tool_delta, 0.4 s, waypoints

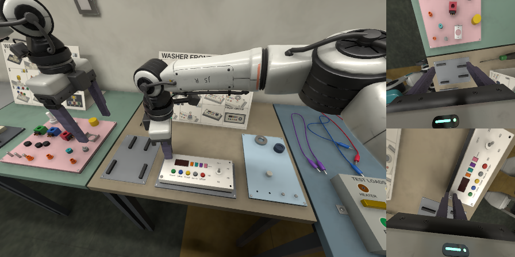R -80 402 293, 0 100 0, 8 0 -100, 13. L -289 303 323, 0 100 0, 14 0 99, 101. Base. Camera 451, 0 70 71, 100 0 0

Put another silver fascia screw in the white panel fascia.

R500500500500499401500 L500500500 B500500500
